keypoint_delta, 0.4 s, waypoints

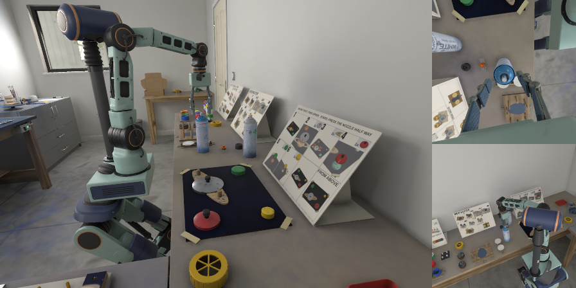R -81 214 1104, -1 100 0, -95 -1 -31, 69. Base. Camera 1256, -1 34 94, 100 3 0

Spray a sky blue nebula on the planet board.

R500500500453500485547500515 B500501500
